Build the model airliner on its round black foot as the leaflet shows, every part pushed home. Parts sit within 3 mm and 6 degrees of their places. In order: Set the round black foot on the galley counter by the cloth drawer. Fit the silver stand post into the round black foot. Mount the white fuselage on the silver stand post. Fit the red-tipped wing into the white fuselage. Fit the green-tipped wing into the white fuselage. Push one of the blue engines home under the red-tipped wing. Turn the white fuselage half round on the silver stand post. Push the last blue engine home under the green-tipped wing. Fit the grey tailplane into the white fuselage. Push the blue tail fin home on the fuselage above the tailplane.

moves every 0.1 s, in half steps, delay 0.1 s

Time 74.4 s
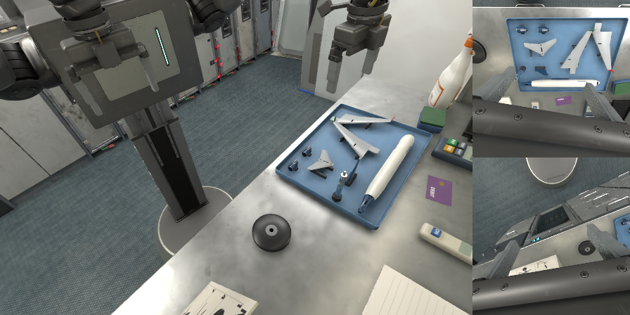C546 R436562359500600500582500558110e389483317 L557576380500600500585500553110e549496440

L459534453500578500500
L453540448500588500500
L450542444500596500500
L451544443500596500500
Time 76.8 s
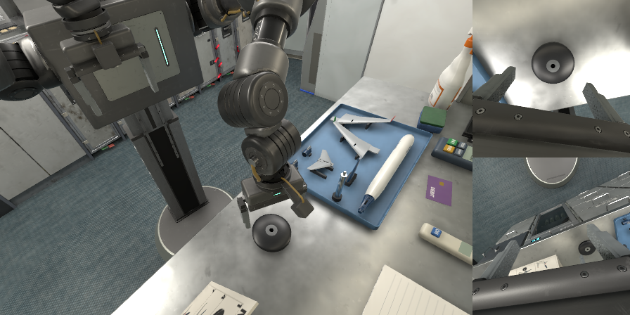C546 R436562359500600500582500558110e389483317 L506621322500600500404501471110e518523377

L502500501
hold
hold
L499510502
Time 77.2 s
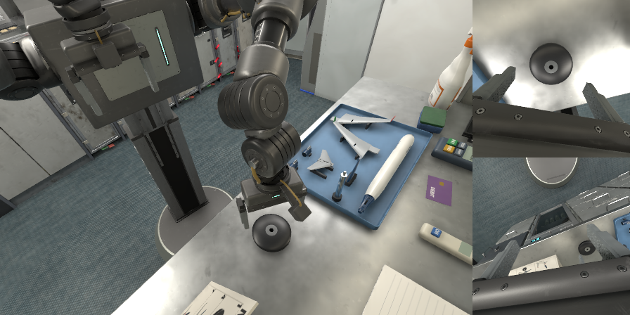C546 R436562359500600500582500558110e389483317 L506622321500600500403500475110e518524377

L499522502
L498540504
L498550504
L498552504e505546491
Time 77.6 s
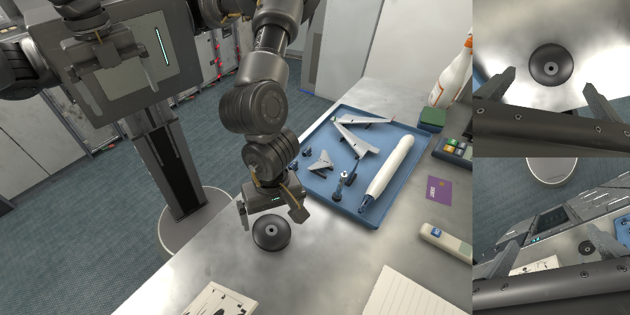C546 R436562359500600500582500558110e389483317 L505625321500600500403500475110e518527376

L499548502e507546495
L500542500e505540496
L499540502e499536493
L500532500
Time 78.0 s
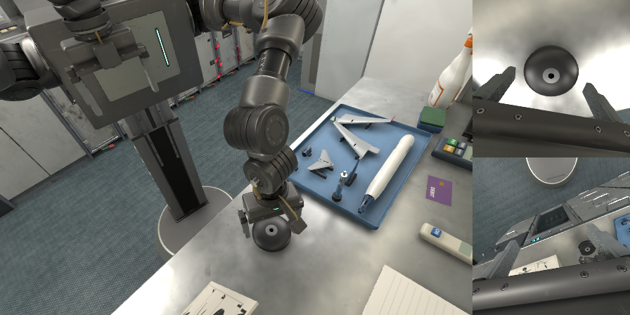C546 R436562359500600500582500558110e389484317 L505635322500600500403500475110e519535375

L500528500
L500516500
hold
hold
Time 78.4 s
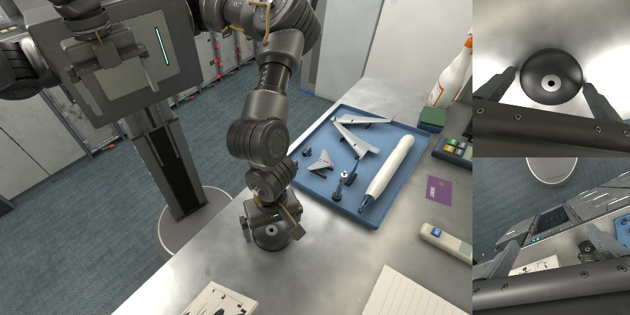C546 R436562359500600500582500558110e389483317 L505640322500600500403500475110e519539374

hold
hold
L500500500501500498460
L500500500501500498460
L500500500500500500460
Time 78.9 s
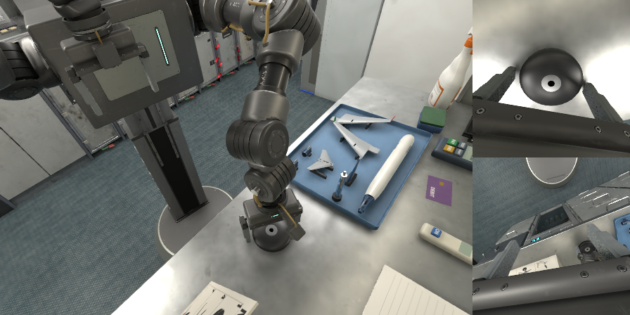C546 R436562359500600500582500558110e389483317 L505640322500600500403500475103e519539374

L500500500500500500460
L499500502500500500490
L499500502500500500490
L499500502500500500490
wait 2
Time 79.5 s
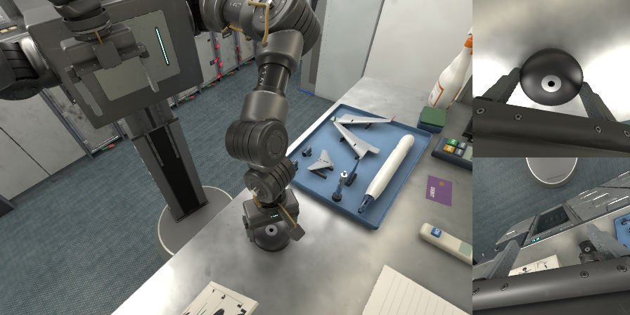C546 R436562359500600500582500558110e389483317 L505640322500600500403500475094e519539374

hold
hold
R497500492500508496460 L500492500
R496500482502516488460 L500484500
R490500463506532476460 L498468499
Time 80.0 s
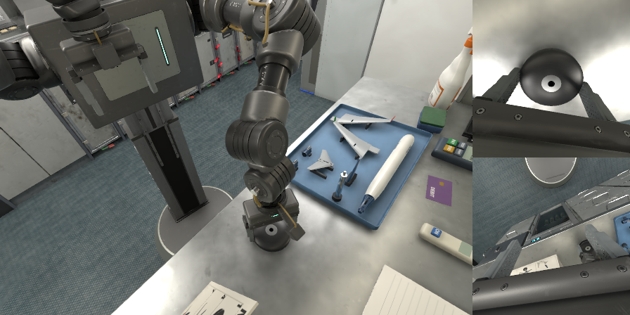C546 R436562359500600500582500557104e388483317 L505640322500600500403500475094e519539374

R485498447511548467460 L496456500
R480496431518562457500 L491450509
R479496421523570453500 L487456520
R480496426526564455500 L483474536500502500500
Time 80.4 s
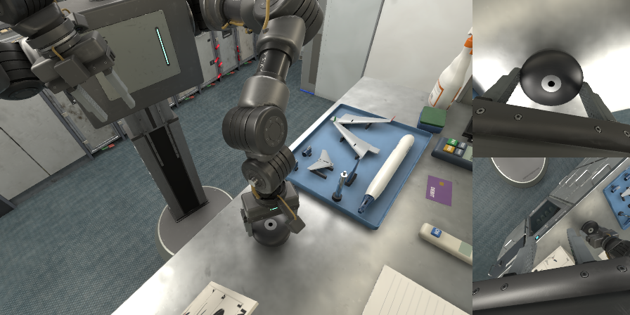C546 R434561348525597504594475525050e371490307 L505633323500600500403500475094e519534375

R484496437527554462500 L477490547
R488494446525546466500e367550500 L477500551500504500500
R490500459520536475500e377498537 L482502538
R492502469517528480500e395464558 L490502524
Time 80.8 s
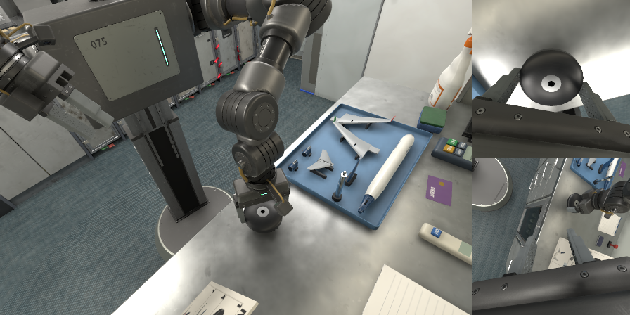C546 R431561335550586506586451486050e345505300 L501632331501600500403501477094e524531379

R492504477517520484500e419460559 L492504516
R494506477517518484500e437464555 L493506512
R493508474517520484500e449466554 L496508512
R493508474517520484500e460466549 L497506510
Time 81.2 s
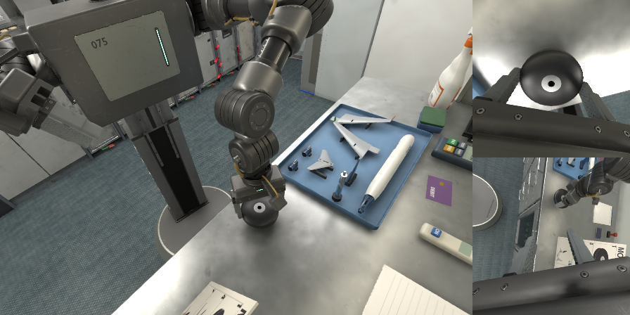C546 R430562331559580508578445470050e328498311 L499633334501600500403501477094e525532380

R492520469521524482500e463488532 L495512509
R488546455535530473500e442566490 L496522507
R483578446545538467500e421654454 L498526504
R479600441551538464500e411710451 L499522497
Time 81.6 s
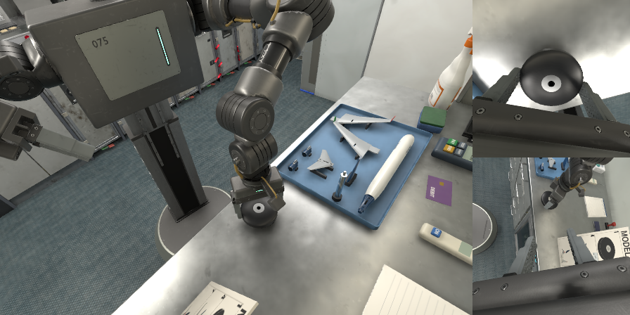C546 R429567324573568510561442446050e319498316 L499637336501600500403500477094e526534380

R478608443553536464500e420710476 L497520496500500500460
R483596450550530470500e439660500 L497522501501502498460
R509464521482488513500e527428505 L500500500499500502460
hold
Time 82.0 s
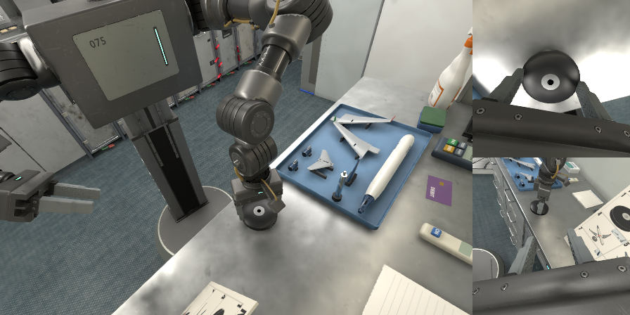C546 R425586314587547512535455418050e304534310 L498637335501600499403500477078e526535380

L510502503500500500460
R508476515 L508504506500500500460
L500502504500500500460
L494502499503500499460
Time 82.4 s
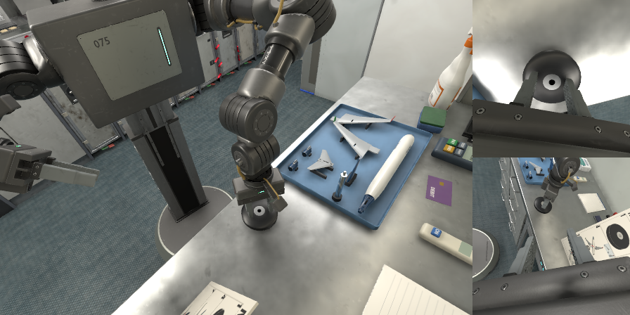C546 R428575320580559511550446432050e310518310 L500637335500600499403500477035e526535380

L496502498501500498471
R504504497501502498500 L503498499500500500500
L507496504
L505496503
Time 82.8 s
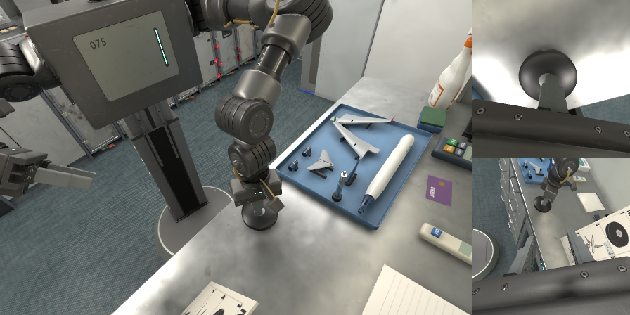C546 R427575319580559511549446432050e310518310 L498637335500600499403500477000e526535380

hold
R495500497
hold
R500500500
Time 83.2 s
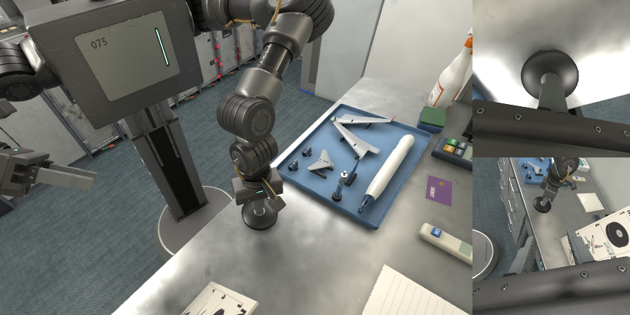C546 R427576319581558511548445432050e310519310 L499637335500600499403500477000e526534380

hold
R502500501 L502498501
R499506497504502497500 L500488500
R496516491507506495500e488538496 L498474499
